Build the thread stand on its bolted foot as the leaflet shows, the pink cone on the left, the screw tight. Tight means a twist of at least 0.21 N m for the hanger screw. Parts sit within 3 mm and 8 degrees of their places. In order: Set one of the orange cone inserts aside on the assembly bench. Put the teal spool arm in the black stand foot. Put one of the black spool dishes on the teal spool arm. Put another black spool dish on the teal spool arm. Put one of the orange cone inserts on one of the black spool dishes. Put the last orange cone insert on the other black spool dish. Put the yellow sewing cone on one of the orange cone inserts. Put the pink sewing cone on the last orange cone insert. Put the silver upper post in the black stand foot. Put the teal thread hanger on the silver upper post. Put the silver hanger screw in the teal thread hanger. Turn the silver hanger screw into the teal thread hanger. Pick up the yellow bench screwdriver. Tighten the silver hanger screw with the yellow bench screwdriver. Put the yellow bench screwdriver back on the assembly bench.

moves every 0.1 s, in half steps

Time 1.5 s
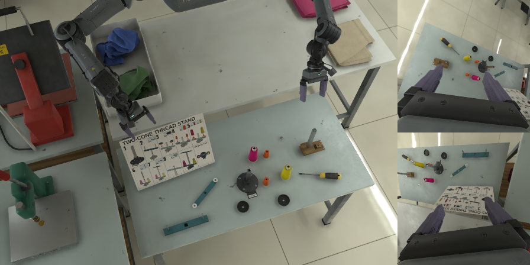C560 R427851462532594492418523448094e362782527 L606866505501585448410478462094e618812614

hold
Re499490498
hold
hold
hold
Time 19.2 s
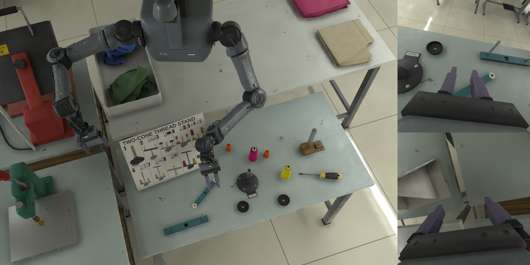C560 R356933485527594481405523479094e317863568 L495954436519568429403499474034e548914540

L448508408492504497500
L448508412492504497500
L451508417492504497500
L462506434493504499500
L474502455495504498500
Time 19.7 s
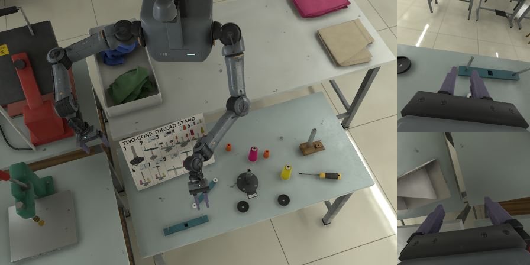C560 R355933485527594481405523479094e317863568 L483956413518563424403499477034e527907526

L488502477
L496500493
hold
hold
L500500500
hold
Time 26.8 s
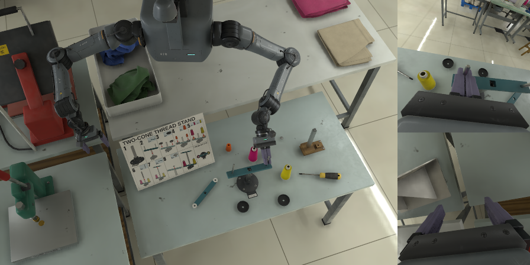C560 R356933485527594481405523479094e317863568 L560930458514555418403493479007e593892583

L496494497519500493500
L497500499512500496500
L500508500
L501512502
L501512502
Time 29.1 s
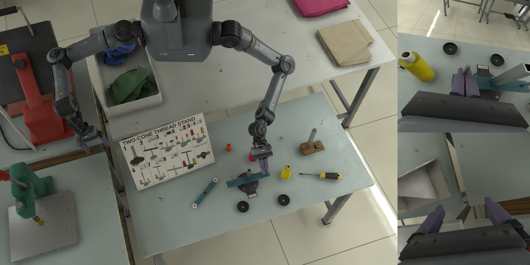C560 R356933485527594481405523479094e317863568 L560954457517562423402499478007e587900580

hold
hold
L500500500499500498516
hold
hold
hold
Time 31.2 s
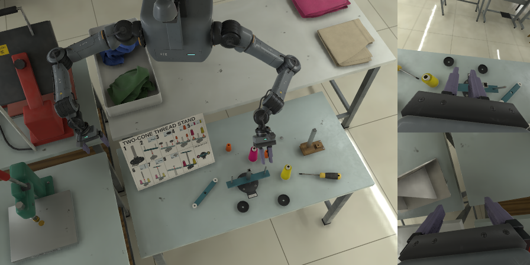C560 R356933485527594481405523479094e317863568 L559923453512568427402497482033e591892571

L517540415521504505540
L527556421521502505538
L539566431520498503500
L553570441518494500500e461508441
L564572449515490499500
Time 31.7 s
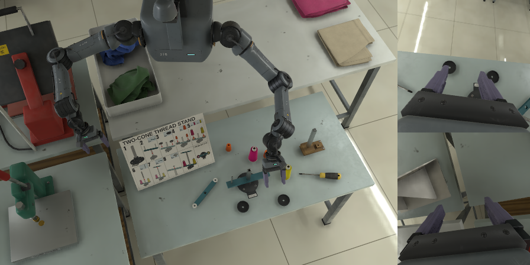C560 R356933485527594481405523479094e317863568 L569939434510580441402498480077e580896549

L567574459513488500500
L563572470511488499500
L549572482508490498500
L531574491
L517564498501498497500
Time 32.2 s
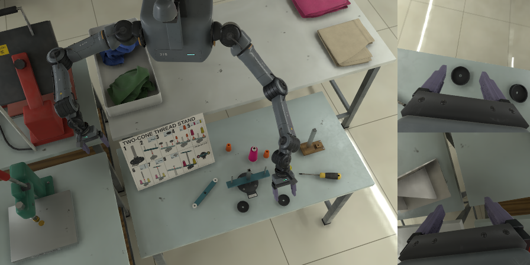C560 R356933485527594481405523479094e317863568 L581959427514585449404499472078e573895539

L508544503
L503524501
hold
hold
hold
L501502502
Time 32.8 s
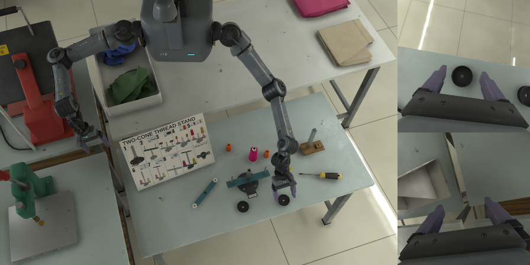C560 R356933485527594481405523479094e317863568 L582964427515585449404500472078e572896539

hold
L502510499500498500500
L501520497
L500530496
L502532495
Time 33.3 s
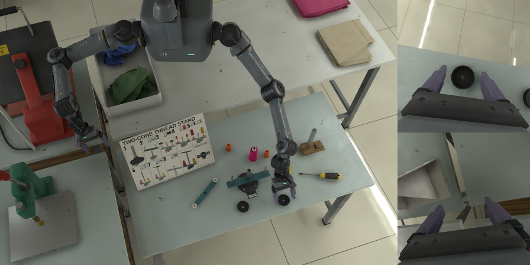C560 R356933485527594481405523479094e317863568 L582969427516585449404500471078e570897538

L501524497
L502514499
hold
L500502500
L500500500500500500475
hold
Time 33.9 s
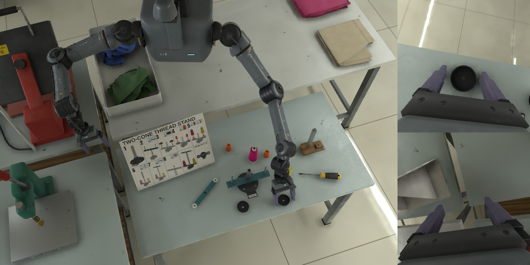C560 R356933485527594481405523479094e317863568 L582972426516585449404500471078e569898537

hold
hold
hold
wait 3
L500494500
L500484500
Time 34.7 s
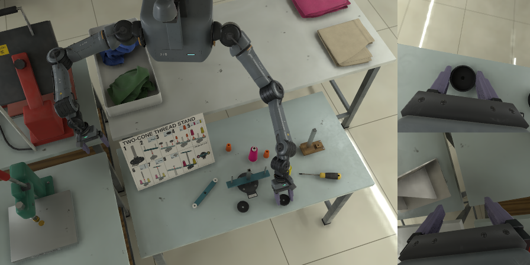C560 R356933485527594481405523479094e317863568 L582971426516585449404500471057e569897537

L500468500
L500454500
L496442506e515494512
L489434514501504502500e519496519
L479434529501508502500
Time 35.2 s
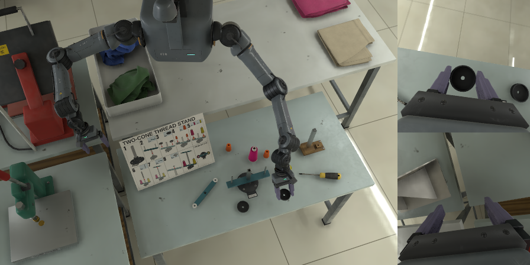C560 R355933485527594481405523479094e317863568 L581956429514585449404500473057e573896540

L467434542500510500500
L459434552500514500500
L456436559501516502500
L453440562501516502500
L450446564503516501500
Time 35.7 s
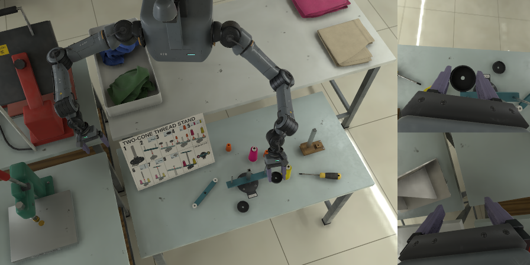C560 R356933485527594481405523479094e317863568 L569938444508584447401500486057e582894551

L450464564503516501500
L452482560501516502500e532480535
L462498549501512502500e527480531
L475504531501508502500
L487506514
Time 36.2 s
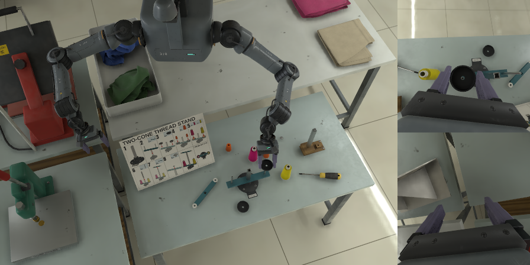C560 R356933485527594481405523479094e317863568 L559935457501585447400500497057e588891559

hold
hold
L500500500
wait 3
L500504500
L502508499499500498500
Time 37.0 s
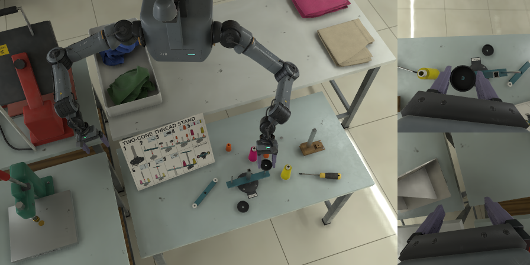C560 R356933485527594481405523479094e317863568 L559935457501585447400499497057e588891559

L502514499
L500518500499500498500
L501522502
L501528502
L500540500
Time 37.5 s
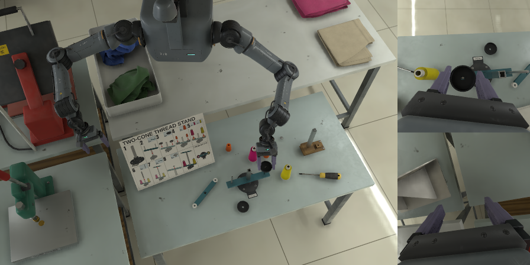C560 R356933485527594481405523479094e317863568 L559941457502584447400501497057e588892561

L500550500
L498558501
L498558501
L501550502
L501536502
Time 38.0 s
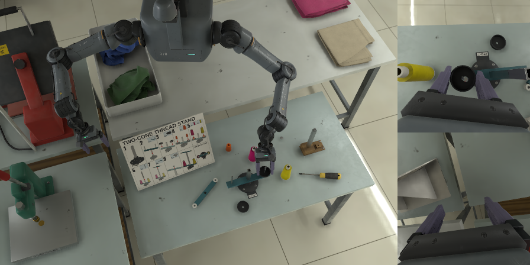C560 R356933485527594481405523479094e317863568 L559956457502584447400501497057e586897564

L500522500
L500512500
hold
hold
hold
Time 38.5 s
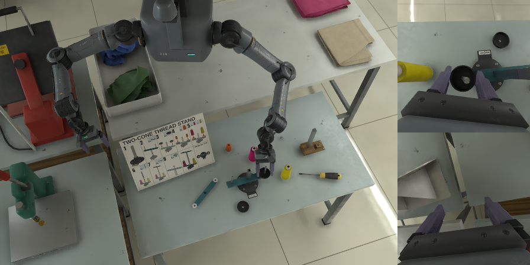C560 R356933485527594481405523479094e317863568 L559959457502584446400500497057e586897565

L500500500502500499510
L500500500502500499508
L500500500500500500500
hold
hold
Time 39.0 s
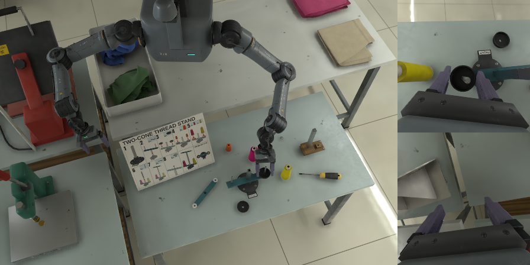C560 R356933485527594481405523479094e317863568 L559959457502585447400501497065e586897565

hold
L498496501
L498484505
L500464513
L501444520e515482508
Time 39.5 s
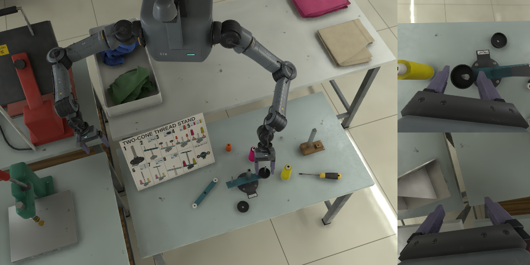C560 R355933485527594481405523479094e317863568 L559955458502585447400501497065e587896565

L503442510500504500500
L503456489500512500500
L503476458500522500513
L503496427502530499500
L494512411503534501500
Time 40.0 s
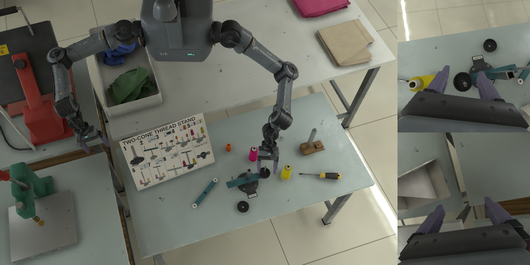C560 R356933485527594481405523479094e317863568 L560946451495585447401501512065e587893559

L484518407501536502500
L469524410498538501500
L458530414499538498500
L443534424500536500500
L429538436500536500500
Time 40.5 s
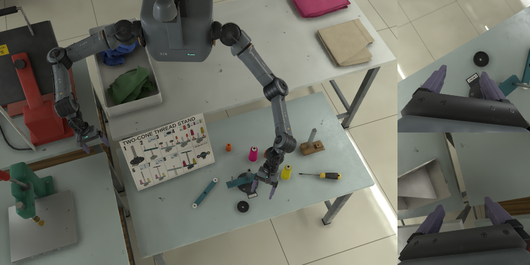C560 R356933485527594481405523479094e317863568 L551953427476585453411500546078e571891534

L421544455500534500500
L419546474500530500500
L431540488499524498500
L449528497499516498500
L473516500500508500500
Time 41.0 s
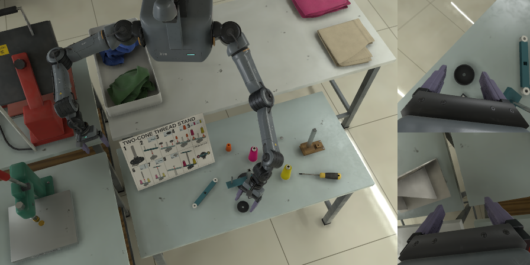C560 R355933485527594481405523479094e317863568 L531963420465585461426501567078e554887519

L491506500
hold
hold
hold
hold
L500510500
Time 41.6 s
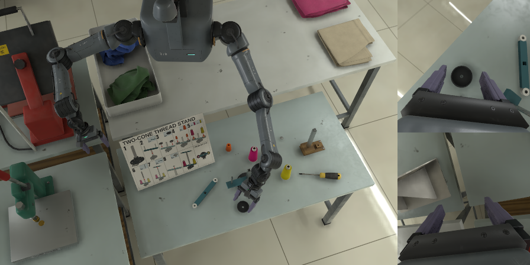C560 R356933485527594481405523479094e317863568 L530964420464585461427500568078e553887519

L499520498
L496528497
L496532497
L499526498500502500500
L499514498
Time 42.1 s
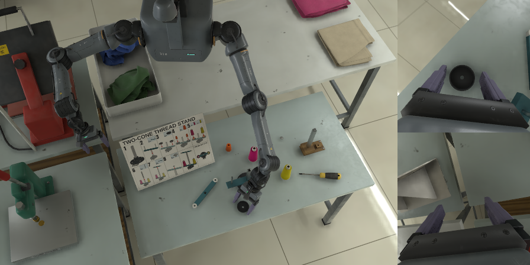C560 R356933485527594481405523479094e317863568 L529971420464585462428500569078e546885515

hold
L502502499
L501502502500500500475
L500500500
hold
